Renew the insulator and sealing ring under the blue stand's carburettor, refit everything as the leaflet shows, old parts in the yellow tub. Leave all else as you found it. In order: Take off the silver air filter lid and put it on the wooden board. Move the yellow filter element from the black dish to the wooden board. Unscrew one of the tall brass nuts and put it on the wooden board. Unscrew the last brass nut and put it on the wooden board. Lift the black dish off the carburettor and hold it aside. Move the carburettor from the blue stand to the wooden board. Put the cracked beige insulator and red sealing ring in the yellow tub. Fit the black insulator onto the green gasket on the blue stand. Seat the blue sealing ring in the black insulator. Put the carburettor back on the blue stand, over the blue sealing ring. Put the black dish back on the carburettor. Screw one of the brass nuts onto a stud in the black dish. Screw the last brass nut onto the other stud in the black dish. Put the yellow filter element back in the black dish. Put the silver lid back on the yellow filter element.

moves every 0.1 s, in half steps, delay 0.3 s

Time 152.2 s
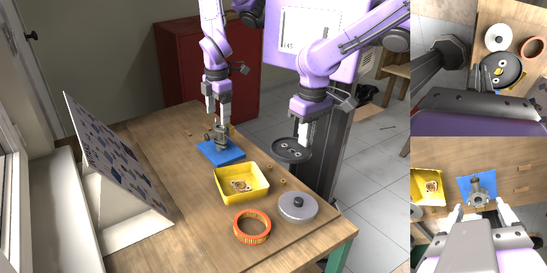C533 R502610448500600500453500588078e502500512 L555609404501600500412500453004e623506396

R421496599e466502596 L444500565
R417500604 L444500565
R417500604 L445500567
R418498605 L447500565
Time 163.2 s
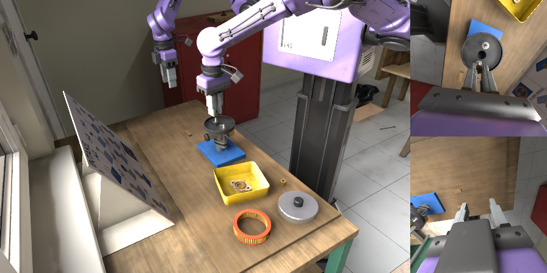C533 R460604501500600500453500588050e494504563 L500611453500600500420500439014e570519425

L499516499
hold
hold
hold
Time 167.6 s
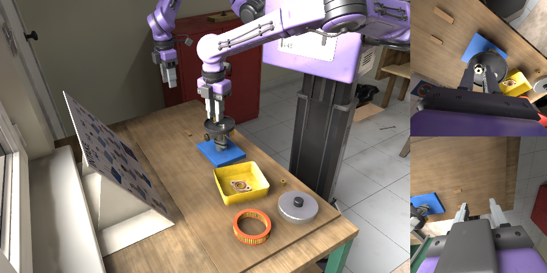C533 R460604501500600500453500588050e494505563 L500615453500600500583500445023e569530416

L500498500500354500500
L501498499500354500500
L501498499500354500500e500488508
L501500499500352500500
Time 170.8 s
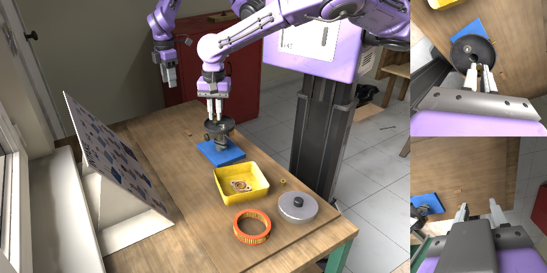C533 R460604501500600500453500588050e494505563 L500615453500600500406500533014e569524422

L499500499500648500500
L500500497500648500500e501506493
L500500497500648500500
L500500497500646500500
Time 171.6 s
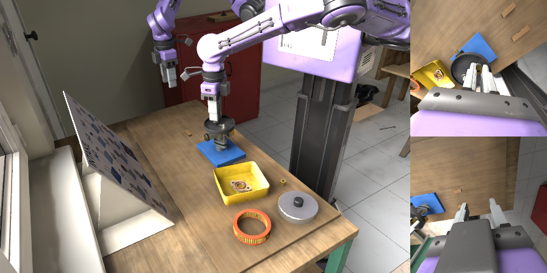C533 R460604501500600500453500588050e494504563 L500615453500600500549500587014e569527418

L500500497500648500500
L500500497500646500500
L500500497500646500500
L500500497500646500500
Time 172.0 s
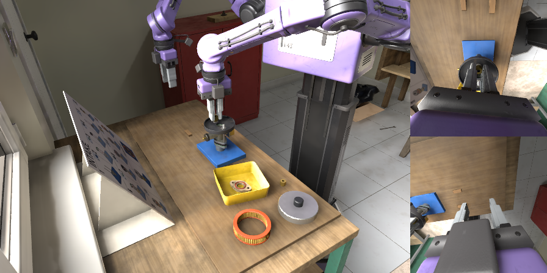C533 R460604501500600500453500588050e494504563 L500615453500600500598500518014e569529417

L500500497500648500500
L500500497500640500500
L499500499500600500500
hold
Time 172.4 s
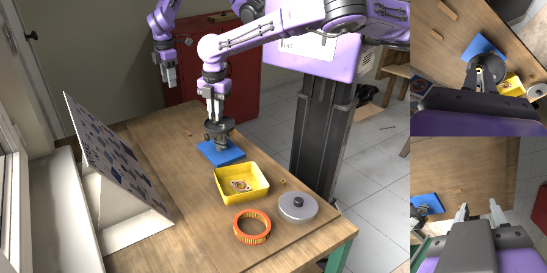C533 R460604501500600500453500588050e494505563 L500615453500600500578500437014e569530416

hold
hold
hold
L499500499500500500515
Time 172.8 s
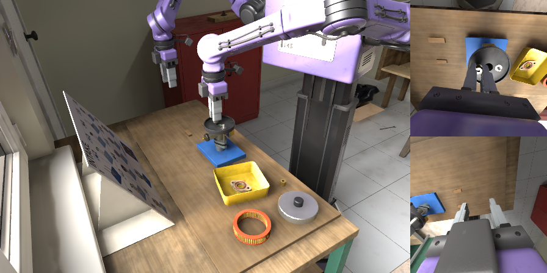C533 R460604501500600500453500588050e494505563 L500615453500600500534500406014e569531415

L499500499500500500509
hold
hold
L501500501500492500500e500492506
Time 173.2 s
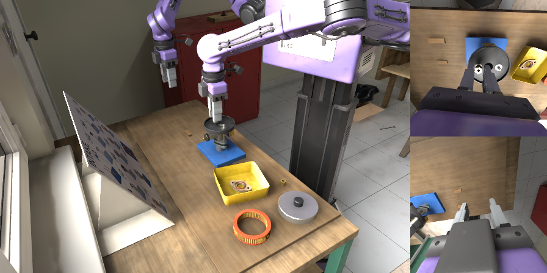C533 R460604501500600500453500588050e494505563 L500615453500600500533500406029e569531415

L500500500500450500500
L501498499500404500500
L501498499500370500500
L501500499500358500500
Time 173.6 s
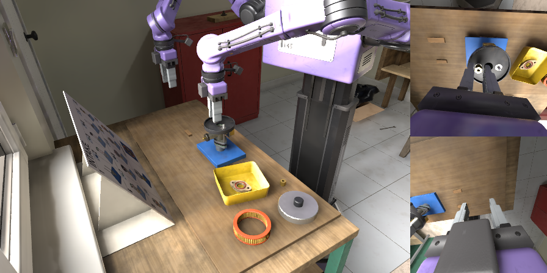C533 R460604501500600500453500588050e494505563 L500615453500600500535500406023e569531415

L500500500500354500500
L500500500500352500500e499492507
L500500500500352500500
L500500500500354500500
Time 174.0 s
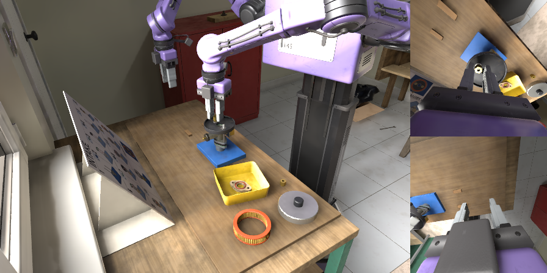C533 R460604501500600500453500588050e494505563 L500615453500600500589500454023e569530416

L500500500500354500500
L500498500500354500500
L500498500500352500500e500488508
L500500500500352500500
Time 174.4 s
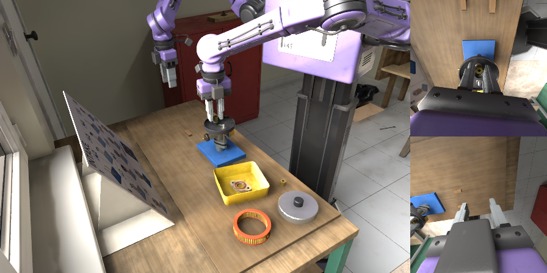C533 R460604501500600500453500588050e494505563 L500615453500600500592500539023e569529417

L500500500500352500500
L501500501500354500500
L501500501500354500500
L501500499500354500500e499486513
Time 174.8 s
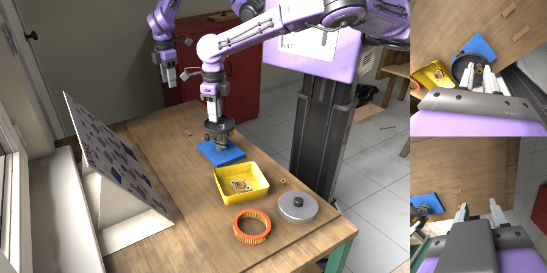C533 R460604501500600500453500588050e494505563 L500615453500600500529500596023e569528418

L501500499500352500500
L500498500500352500500
L500500500500352500500
L500500500499354499500
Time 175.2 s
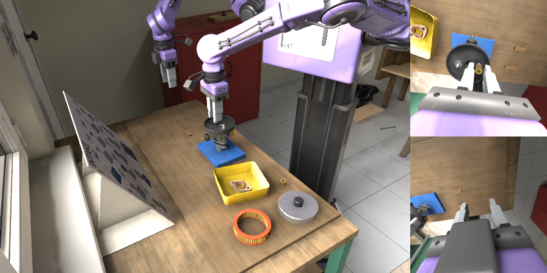C533 R460604501500600500453500588050e494505563 L500615453500600500446500584023e569526419

L500500500499354499500
L501500501500354500500e499482521
L500498500500352500500
L500498500500360500500
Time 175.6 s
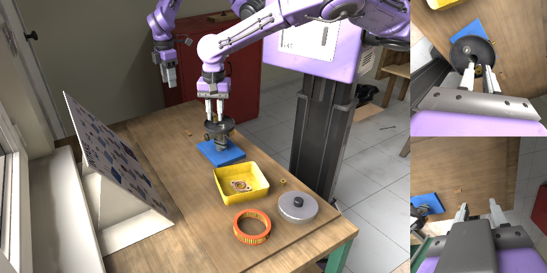C533 R460604501500600500453500588050e494505563 L500615453500600500401500512023e569524421

L500500500500402500500
L501500499500448500477
L501500499
hold
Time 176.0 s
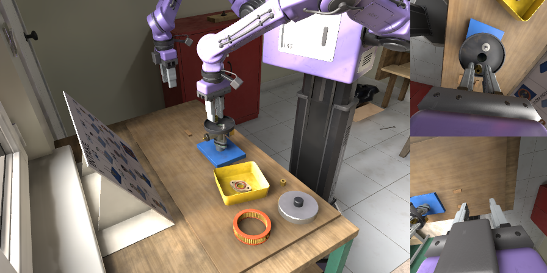C533 R460604501500600500453500588050e494505563 L500615453500600500425500434023e569521425

hold
L500500497500508500500
L500500497500550500500
L500500497500596500500
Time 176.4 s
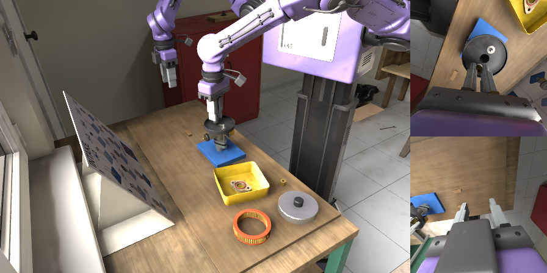C533 R460604501500600500453500588050e494505563 L500615453500600500435500424014e569521425

L500500497500630500500
L500500497500644500500e501512484
L500500497500646500500
L500500497500648500500
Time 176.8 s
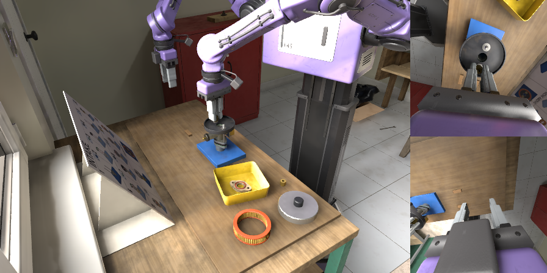C533 R460604501500600500453500588050e494505563 L500615453500600500414500450014e569522424

L500500497500648500500
L500500497500648500500
L499500499500648500500e501510490
L499500499500646500500
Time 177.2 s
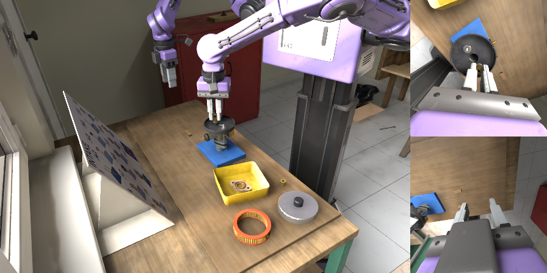C533 R460604501500600500453500588050e494505563 L500615453500600500406500533014e569524422

L499500499500646500500
L499500499500646500500
L499500499500648500500e501508493
L499500499500648500500
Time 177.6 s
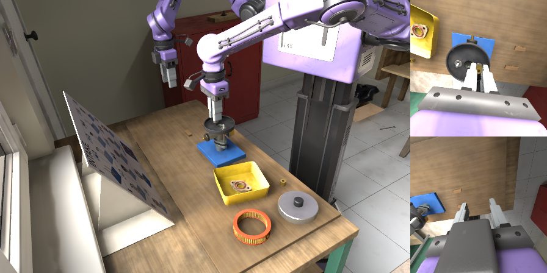C533 R460604501500600500453500588050e494505563 L500615453500600500465500594014e569526419

L499500499500648500500
L499500499500646500500
L499500499500646500500
L499500499500646500500e501502496
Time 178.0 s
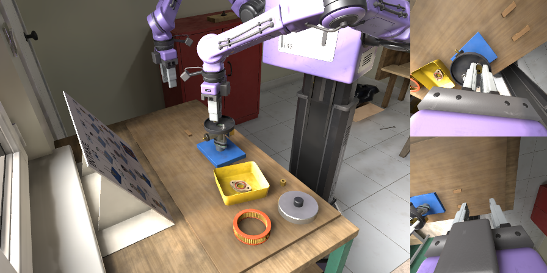C533 R460604501500600500453500588050e494505563 L500615453500600500549500587014e569528418

L499500499500648500500
L499500499500648500500
L499500499500648500500
L499500499500648500500
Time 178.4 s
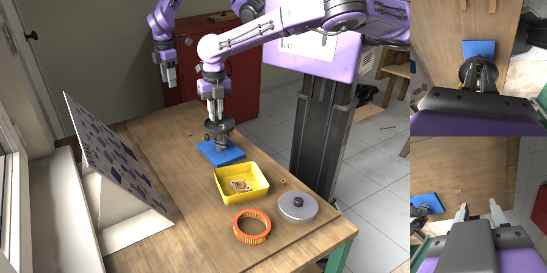C533 R460604501500600500453500588050e494505563 L500616453500600500598500519014e569529417

L499500499500646500500
L499500499500638500500
L499500499500598500500
L500500497500552500500
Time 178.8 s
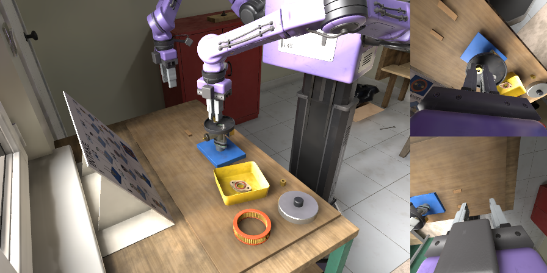C533 R460604501500600500453500588050e494505563 L500616453500600500577500436014e569530416

hold
hold
hold
L500500497500500500514
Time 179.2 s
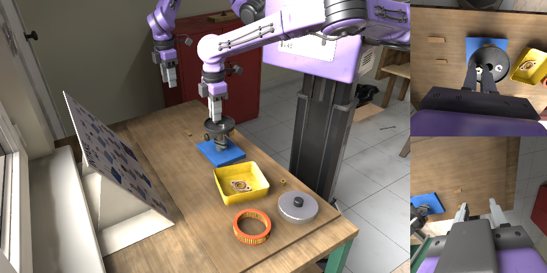C533 R460604501500600500453500588050e494505563 L500616453500600500534500406014e569532415

L499500499500500500509
L500500500
hold
L501500501500492500500
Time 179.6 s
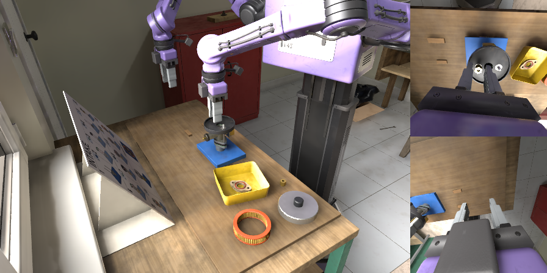C533 R460604501500600500453500588050e494505563 L500616453500600500533500406028e569532415

L501500501500450500500e499492507
L500500500500404500500
L500498500500370500500
L500498500500358500500
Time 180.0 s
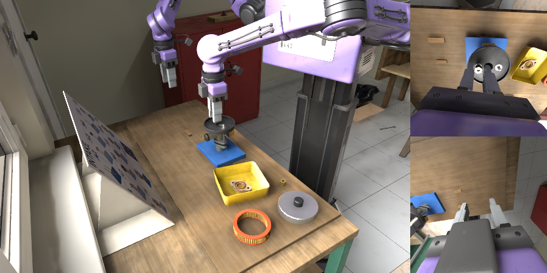C533 R460604501500600500453500588050e494505563 L500616453500600500535500406023e569532415

L500498500500354500500
L500500500500354500500e500492506
L500500500500352500500
L501500499500352500500
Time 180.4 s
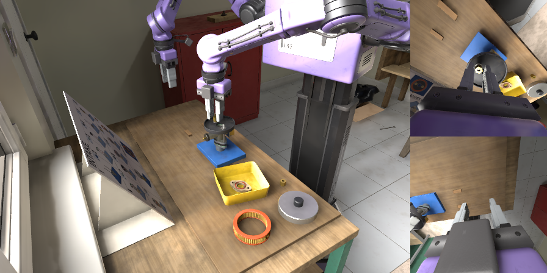C533 R460604501500600500453500588050e494505563 L500615453500600500589500455023e569530416

L500500500500352500500
L500500500500354500500
L500500500500354500500e500490508
L501500499500354500500
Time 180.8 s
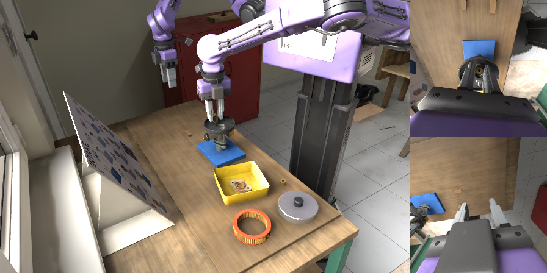C533 R460604501500600500453500588050e494505563 L500616453500600500592500539023e569529417

L501500499500352500500
L501500501499352501500
L501500501500352500500
L500500500500354500500e499486513
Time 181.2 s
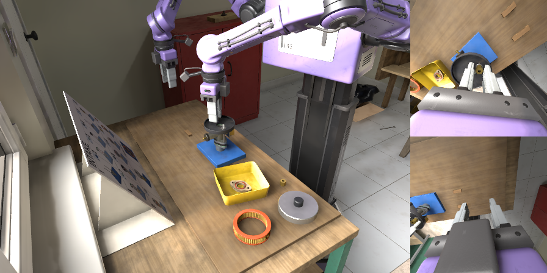C533 R460604501500600500453500588050e494505563 L500616453500600500529500596023e569528418

L500498500500354500500
L500498500500354500500
L500498500500352500500
L501500499500352500500
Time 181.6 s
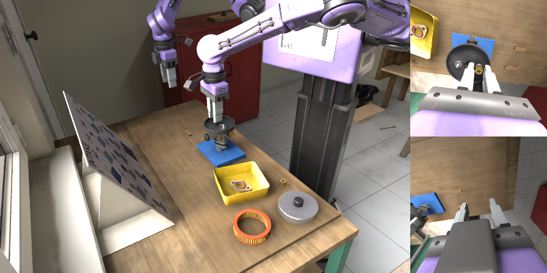C533 R460604501500600500453500588050e494505563 L500616453500600500446500584023e569527419

L500500500500352500500e499486516
L500500500500354500500
L500500500500354500500
L500500500500362500500
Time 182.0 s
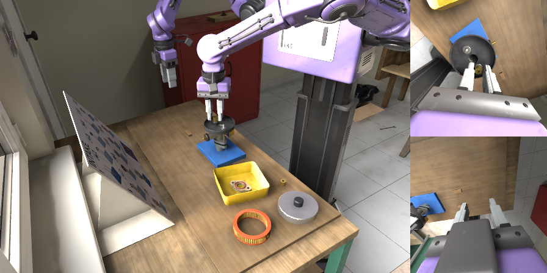C533 R460604501500600500453500588050e494505563 L500615453500600500401500512023e569525421

L501500501500402500500
L501500499500448500477
hold
L500500500500496500500
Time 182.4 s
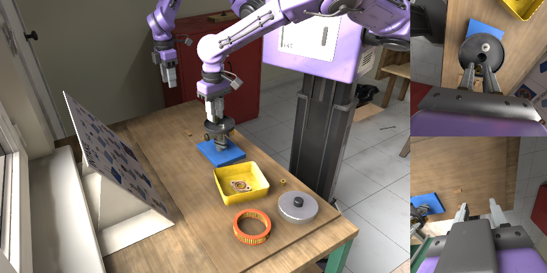C533 R460604501500600500453500588050e494505563 L500616453500600500425500434023e569522424

hold
L499500499500508500500
L499500499500548500500e500500500
L499500499500596500500
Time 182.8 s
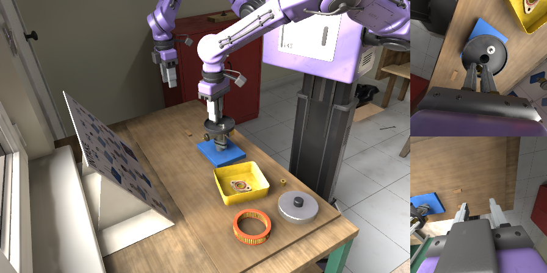C533 R460604501500600500453500588050e494505563 L500616453500600500435500424014e569522424

L499500499500630500500
L499500499500644500500
L499500499500646500500
L499500499500648500500
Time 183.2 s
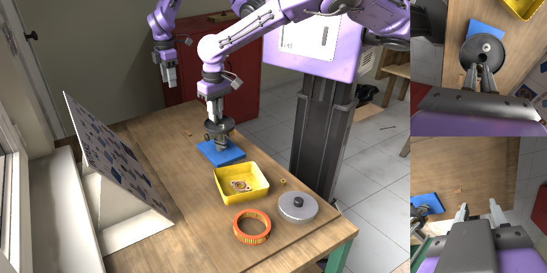C533 R460604501500600500453500588050e494504563 L500616453500600500414500450014e569522424

L499500499500648500500e500512489
L499500499500648500500
L499500499500646500500
L499500499500646500500
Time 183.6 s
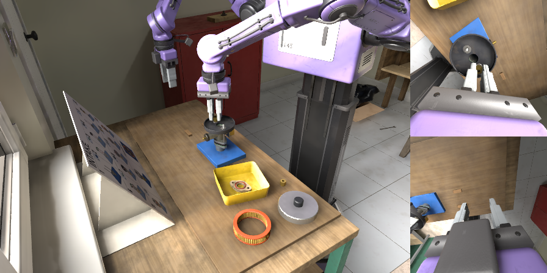C533 R460604501500600500453500588050e494505563 L500616453500600500406500533014e569525421

L499500499500648500500
L500500497500648500500e501506493
L500500497500648500500
L500500497500646500500
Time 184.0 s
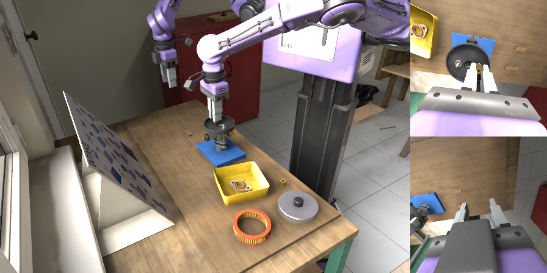C533 R460604501500600500453500588050e494504563 L500616453500600500464500593014e569527419

L500500497500646500500
L500500497500648500500
L500500497500648500500
L500500497500648500500e500504497
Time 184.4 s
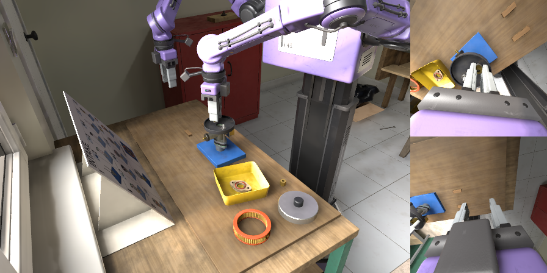C533 R460604501500600500453500588050e494504563 L500616453500600500549500587014e569528418

L500500497500646500500
L500500497500646500500
L500500497500648500500
L500500497499648499500
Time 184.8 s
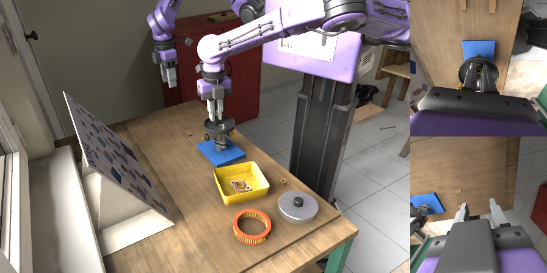C533 R460604501500600500453500588050e494504563 L500616453500600500598500518014e569530416

L500500497499648499500
L499500499499640499500
L499500499500598500500
L499500499500552500500e500496503
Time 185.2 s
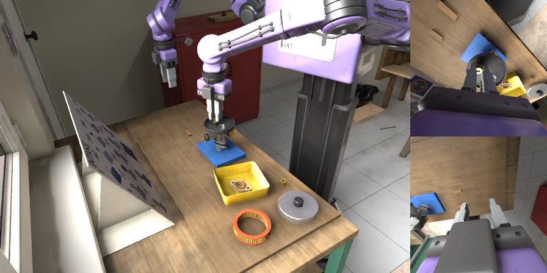C533 R460604501500600500453500588050e494505563 L500616453500600500577500437014e569531416

hold
hold
hold
hold
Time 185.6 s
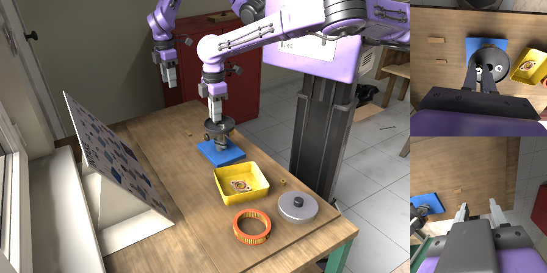C533 R460604501500600500453500588050e494505563 L500616453500600500534500406014e569532415

L500500497500500500514
L500500497500500500509
hold
L500500500
L500498500500472500500
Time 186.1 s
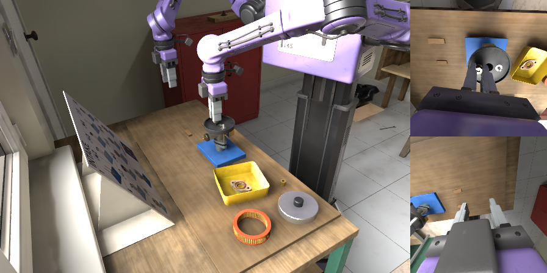C533 R460604501500600500453500588050e494505563 L500616453500600500533500405027e569531416

L501498501500426500500
L501500501500384500500
L500500500500362500500
L500500500500356500500
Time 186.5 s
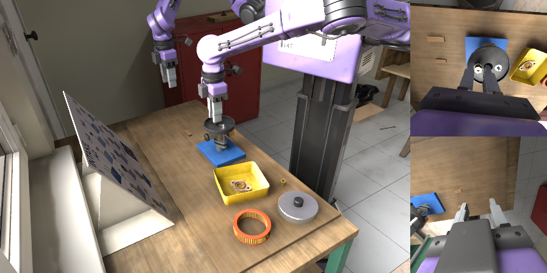C533 R460604501500600500453500588050e494505563 L500616453500600500540500408023e569531416

L500500500500354500500e499492507
L500500500500354500500
L500500500500352500500
L500500500500352500500
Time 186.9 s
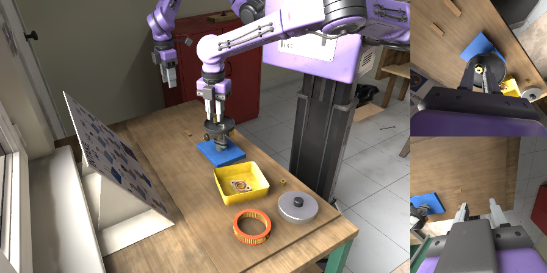C533 R460604501500600500453500588050e494505563 L500616453500600500593500465023e569531416

L500500500500352500500
L500500500500354500500e500488508
L500498500500354500500
L500498500499354501500
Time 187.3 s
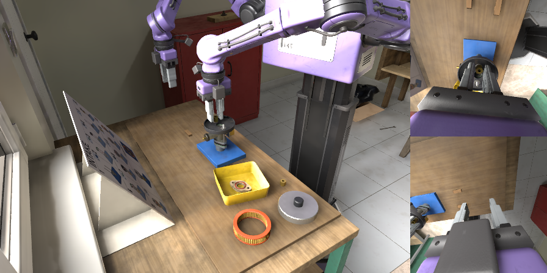C533 R460604501500600500453500588050e494505563 L500616453500600500587500549023e569530417

L500500500499352501500
L501500501500352500500
L503500500500352500500
L501500499500354500500e500488511
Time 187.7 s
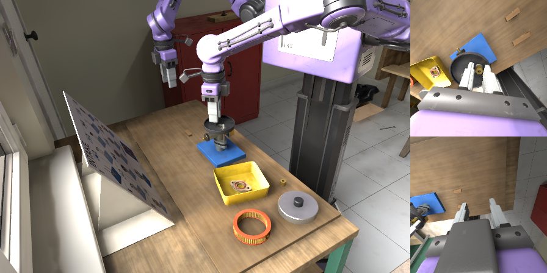C533 R460604501500600500453500588050e494504563 L500616453500600500519500598023e569528418

L501500499500354500500
L500500500500354500500
L500498500500352500500
L500500500500352500500e499484516
